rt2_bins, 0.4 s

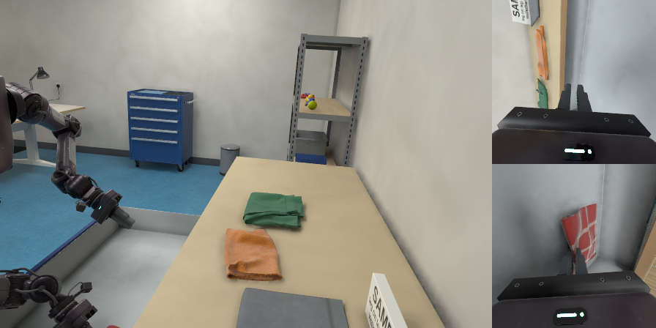R 490 -97 680, 74 -13 -65, 66 -1 75, 5. L 411 248 856, 84 0 -55, -55 0 -84, 11. Base. Camera 920 -741 1417, -11 95 -29, 99 14 6

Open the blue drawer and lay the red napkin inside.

0 131 128 133 128 128 130 205 128 128 128 128 128 128 229 128 128 128
